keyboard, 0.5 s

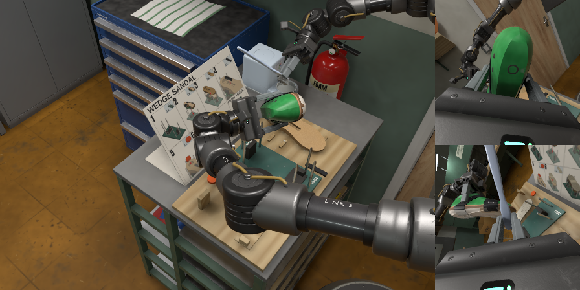R 201 784 996, -55 39 -74, -38 67 64, 17. L 164 744 798, 92 1 39, 25 76 -60, 72. Base. Camera 1096, 0 74 67, 100 0 0

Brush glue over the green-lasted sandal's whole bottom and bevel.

R> d27 f65 w100 i24 x17 L> d15 r6 s10 k1 q1 x9
